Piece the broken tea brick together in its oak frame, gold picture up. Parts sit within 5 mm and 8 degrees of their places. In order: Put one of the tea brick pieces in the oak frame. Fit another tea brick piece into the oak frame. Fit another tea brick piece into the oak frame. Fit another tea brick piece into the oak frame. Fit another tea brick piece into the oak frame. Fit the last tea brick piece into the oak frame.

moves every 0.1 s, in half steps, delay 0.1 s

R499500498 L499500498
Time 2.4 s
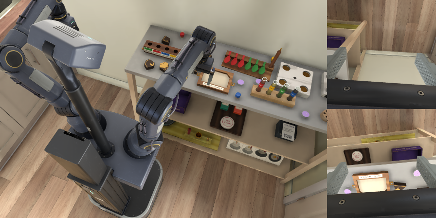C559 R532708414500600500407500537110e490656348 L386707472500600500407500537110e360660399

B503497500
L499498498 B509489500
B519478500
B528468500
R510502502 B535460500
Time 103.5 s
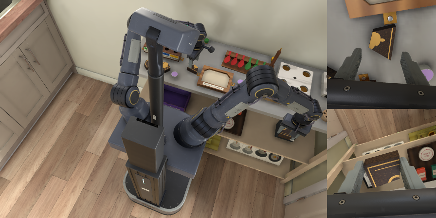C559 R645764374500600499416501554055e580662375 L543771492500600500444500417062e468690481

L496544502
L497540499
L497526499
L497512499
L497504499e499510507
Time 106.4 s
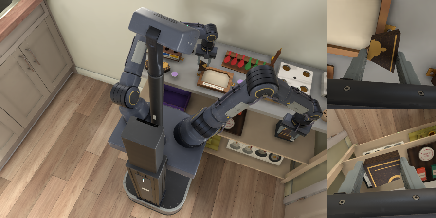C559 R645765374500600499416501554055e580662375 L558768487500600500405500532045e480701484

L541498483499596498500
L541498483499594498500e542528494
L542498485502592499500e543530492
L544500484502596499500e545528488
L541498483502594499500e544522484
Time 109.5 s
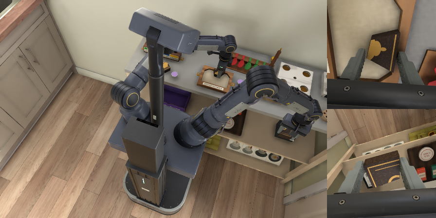C559 R645764374500600499416501554055e580662375 L582778480500600500535500594051e503716478

L496474500500500500527e502498499
L489464505
L481460516
L462466540500502500500
L443472565500506500500
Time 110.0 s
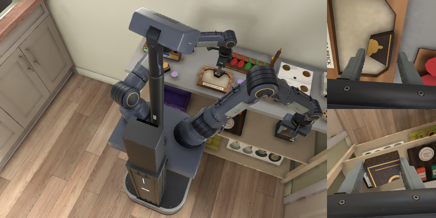C559 R645765374500600499416501554055e580662375 L579771482500600500535500593055e501714478

L427480582500508500500
L419484588500508500500e433498536
L415490593500508500500e432504535
L418494594500510500500e438504527
L415494597500510500500e440504524
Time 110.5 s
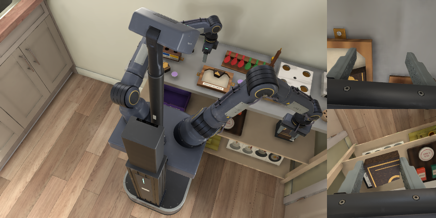C559 R645765374500600499416501554055e580662375 L560767505500600500542500591078e486712487

L417496592500508500500e450506521
L424498584500508500500e458506515
L434500572e468508512
L450502552501504502500
L469506532
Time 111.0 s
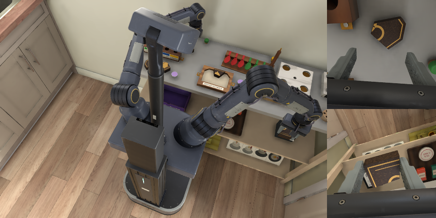C559 R645764374500600499416501554055e580662375 L542766527500600499548501588078e472713492

L485514514
L493520504502500499500
L497516499
hold
hold
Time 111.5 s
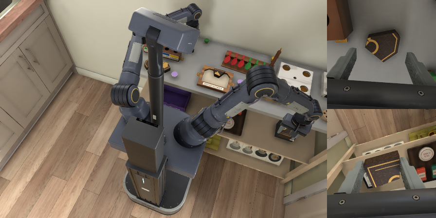C559 R645764374500600499416501554055e580662375 L539770531500600500549500587078e470715493

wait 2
L499508498
L499522498500502500500
L497536499
L497542499
L497538499
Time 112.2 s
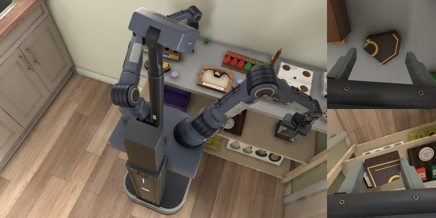C559 R645764374500600499416501554055e580662375 L540774530500600500550500587078e470717494

L497526499
L497512499
hold
hold
L497498499499500498480
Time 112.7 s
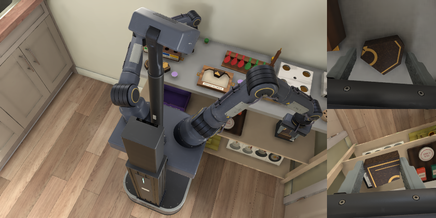C559 R645764374500600499416501554055e580662375 L539781531500600500550500587078e470719495

hold
L497498499500500500500
hold
hold
hold
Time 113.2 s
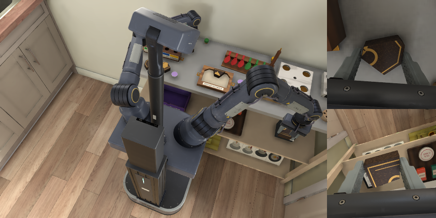C559 R645764374500600499416501554055e580662375 L539781531500600500550500587063e470719495

hold
L496498497500500500494
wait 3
L497484499e500502500
L499468498
L499454498
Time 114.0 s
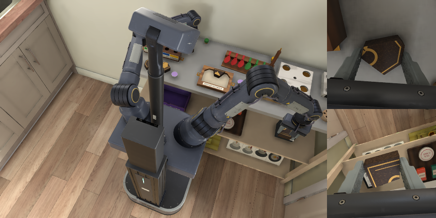C559 R645764374500600499416501554055e580662375 L539780530500600500550500587062e470719495

L502446495
L516452478500504500500
L534466456500510500500
L556482429500520500500
L571492410500528500500e543498487
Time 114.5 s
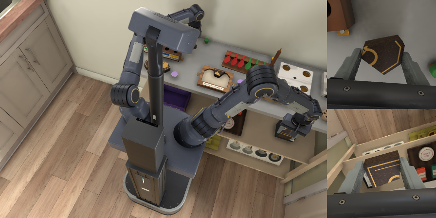C559 R645764374500600499416501554055e580662375 L543769526500600500552500585062e472714492

L580498401500532500500e554504483
L581498400499534498500e562504480
L582498397499534498500e567502472
L580498398500534500500e570502466
L581498400500534500500e578506460
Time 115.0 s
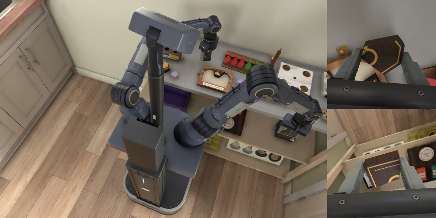C559 R645765374500600499416501554055e580662375 L564768501500600500575500567062e487713487

L583500399501534497500e578506455
L572502409501528497500e571508455
L561502422499524498500
L543504444500514500500
L526506467500506500500
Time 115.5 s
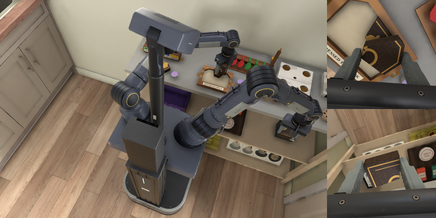C559 R645765374500600499416501554055e580662375 L584768476500600500590500544062e505715475

L510502484
hold
hold
hold
L497504499
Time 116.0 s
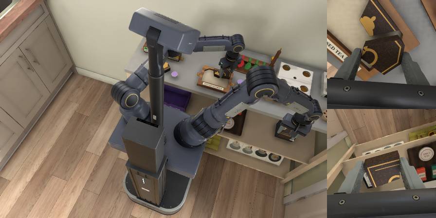C559 R645764374500600499416501554055e580662375 L588769471500600500591500541062e509715472

L497510499
L497518499
L497522499
L497524499
L497522499
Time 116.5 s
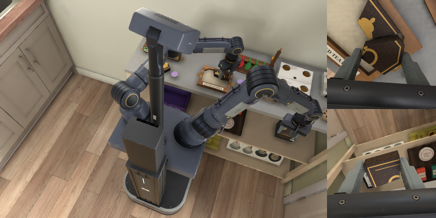C559 R645764374500600499416501554055e580662375 L588774471500600500591500541062e509717473

L499518503
L501514506
L501508506
L500502504
L498498501502500499500
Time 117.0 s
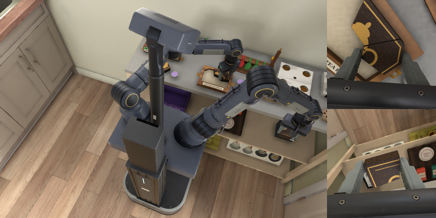C559 R645765374500600499416501554055e580662375 L588778473500600499591500541062e510719473

L498498501
hold
hold
R486498507 L498498501500500500510
R472498516501500502500 L498496501500500500506
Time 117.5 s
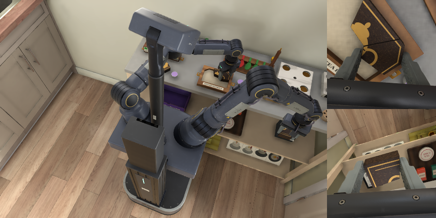C559 R645765374500600499416501554055e580662375 L588778473500600500591500541062e510719473

R450498530 L497484499
R430496547 L494470501502500499511
R413496563 L482462500502498499500e486486507
R402498577 L464460505500492500500
R401498587 L434466511499472498500
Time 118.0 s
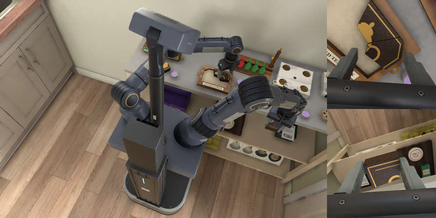C559 R629765387500600500416500554055e571660364 L586772473500600500591500542073e509717473

R407496590 L408474518499452498500
R410498596 L389482521500436500500e395468554
R413500598 L382488520498426501500e393470546
R420500602503500501500 L382492520498422501500e389466534
R424500606 L382492520498420501500e388464523
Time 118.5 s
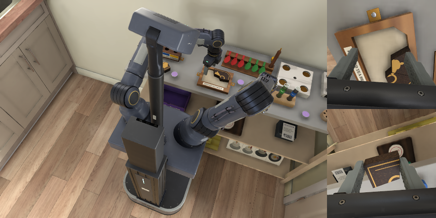C559 R606765412500600499416501554055e569660359 L561767479501600500559499581073e486709486

R430502610 L382494520498418501500e390464514
R435504614 L383496522498420501500e389464503
R439504619 L381498523498420501500e388462492
R448506614 L385498521500422500500e393462481
R458510607 L384498519500420500500e393460472
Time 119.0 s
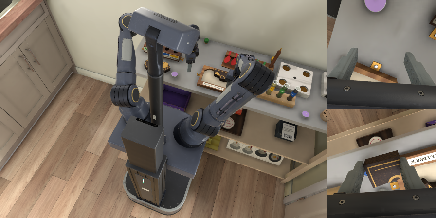C559 R590766441500600499416500554055e575660378 L531766485501600500491500600073e456699489

R466514592 L384498519498420501500e397460461
R478514563 L387500520498420501500e404462453
R491514534 L387500520498422501500e413462444
R497508515 L384502519501422502500e417460435
L388504519501426502500e432464434
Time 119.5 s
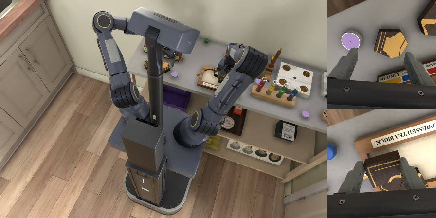C559 R583770459500600500416500554055e575662397 L501767491501600500427501568073e429688477

L390508518498434501500e439468434
L403510516498450501500e452476441
L429512511500472500500e469488462
L460512505500490500500
L483508502
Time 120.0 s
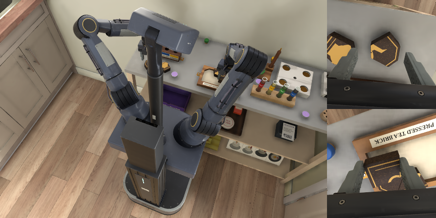C559 R583770459500600500416500554055e575663398 L477769496501600500404501529073e414681462

L496502500501500502500
hold
hold
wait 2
L501500497
R498500496 L503500496
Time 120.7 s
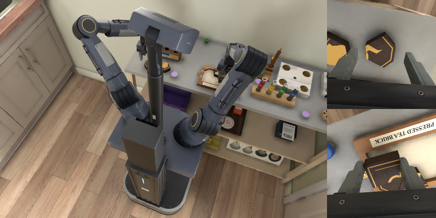C559 R584770459500600500416500554055e575663398 L476770496500600500404500529073e413680461

hold
hold
hold
R501502497 L501510497
R500508496 L501522497
R500516496500498500500 L499536498
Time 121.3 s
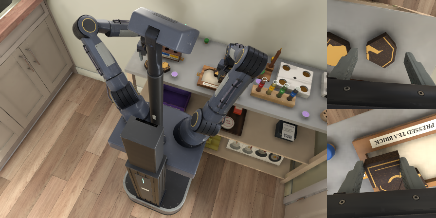C559 R583770459500600500416500554055e575663398 L477771496500600500404500529073e414681462

R501522497 L499542498
R499524498 L499536498
R499524498 L502524499500500500478
R501520497 L501512497
R503518496
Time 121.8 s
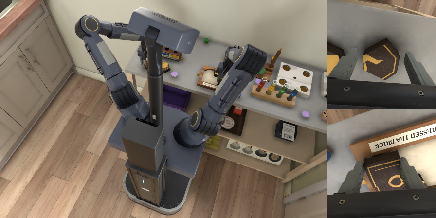C559 R583776459500600500415500553055e576664402 L477780496500600500404500529073e414685467

hold
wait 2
L499498498500500500494
hold
hold
R499498498500500500510 L499484498
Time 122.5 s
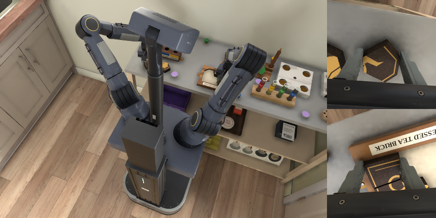C559 R584778459500600500416500553055e576665403 L477781496500600499404500529057e414685467

R499496498500500500506 L505470497e499492489
R499484498 L524456494502504499500e506490495
R500470496500500500540 L549450491500512500500e521494510
R500450482500500500540 L582454485500524500500e542504534
R500436464500500500540 L611468479500532500500e565518557
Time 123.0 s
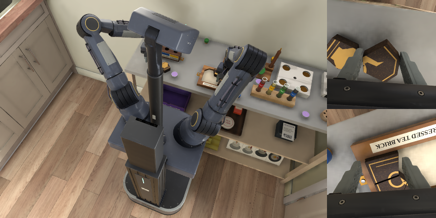C559 R584774458500600500416500554061e576664401 L484772495500600500406500534057e416683466

R502420438500500500540 L627482475500538500500e583528570
R508416415500500500535 L627492475500540500500e595534566
R517414401 L627496475502540499500e602536558
R527414399 L627496475502538499500e610536547
R541412400 L631498475502540499500e618536538
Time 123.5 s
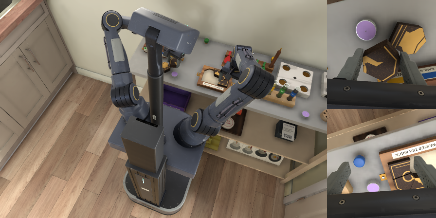C559 R586753439500600501415500553101e574659373 L517768489500600500423500564057e438690481

R555416406 L629498476501540497500e621536526
R567420416 L628498477499538498500e620536515
R575424423 L626500478500538500500e623538502
R578434437 L613502480502532499500e610534491
R574442451 L596504482501524497500e594530486
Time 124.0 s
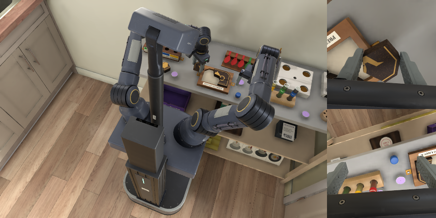C559 R602732417500600501415499553110e569663347 L551769482499600500451500587057e471700487

R555458467 L568504488501514497500
R533476481 L538506494
R513488491 L514502497
hold
hold
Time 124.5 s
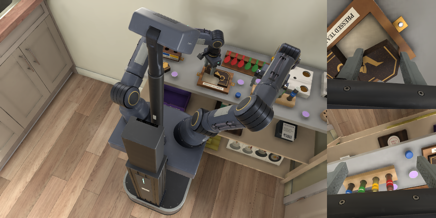C559 R613724411500600500415500553110e568664346 L564770480500600500459500591057e486704484

hold
hold
R497498499
R496498500 L496498500
hold
L496498500
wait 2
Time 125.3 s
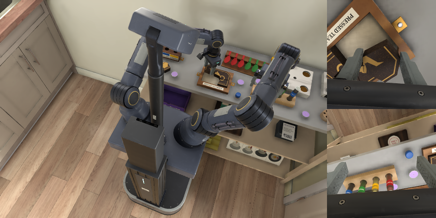C559 R612724411500600500416500554110e568664346 L564770480500600500458500591057e486704484

L497502499
L499508498500502500500
L498518496
L496522497
L497524499
L497522499
